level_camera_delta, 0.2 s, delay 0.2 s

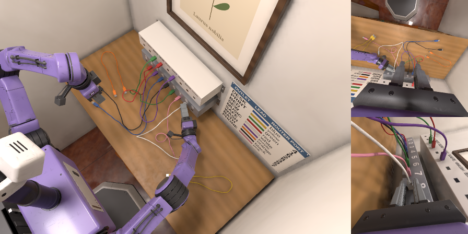R 51 1109 541, -16 0 99, 0 -100 0, 22. L -265 797 432, 13 99 11, -62 0 78, 27. Base. Camera 1220, 1 91 40, 100 -1 0

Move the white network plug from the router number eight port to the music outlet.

R500499495500499500505 L500500499 B500500500
